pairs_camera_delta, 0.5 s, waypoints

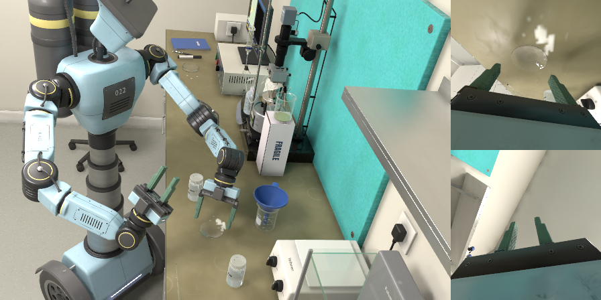R -148 67 1239, 53 -79 -31, -73 -61 32, 36. L -41 226 1538, -28 95 12, 94 30 -18, 99. Camera 1118, 12 -81 -57

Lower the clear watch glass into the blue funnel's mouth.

R: position x=+0 y=+0 z=+0 | L: position x=-3 y=+26 z=+17 rotation rx=-0.2 ry=+0.3 rz=-1.3 grip=-4
